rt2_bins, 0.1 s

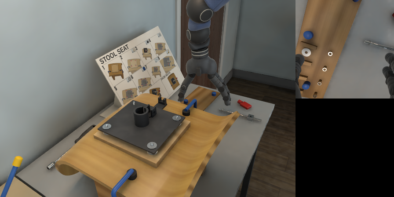R 179 -856 72, -10 7 -99, -79 60 12, 152, tips 0 -92 176, 15 90 178, -15 91 178. Base. Camera 601 -107 625, -21 -81 -54, -95 29 -7

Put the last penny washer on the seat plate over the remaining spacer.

0 128 128 121 128 128 128 0 128 128 128 128 128 128 128 128 128 128 128 128
